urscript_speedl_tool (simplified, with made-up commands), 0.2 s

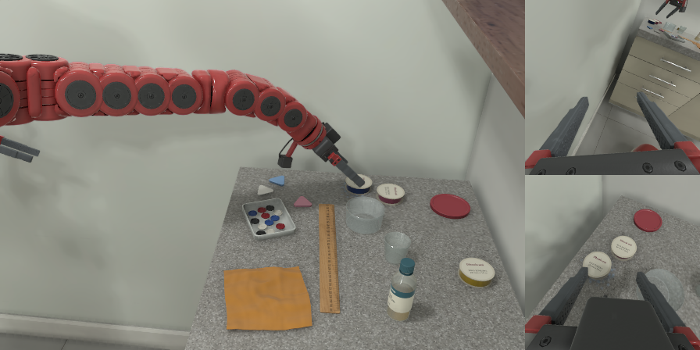R 198 619 980, 65 74 19, 28 -1 -96, 80. L -625 690 1178, 90 44 5, 22 -34 -91, 80. Camera 696, 0 54 84, 100 0 0

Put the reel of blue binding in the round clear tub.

right: speedl(in_tool([0.004, -0.081, 0.025, 0.06, 0.11, 0.02]), a=5)
right: rq_move(0)
left: speedl(in_tool([-0.001, -0.001, -0.002, 0.00, 0.00, 0.00]), a=5)
left: rq_move(0)
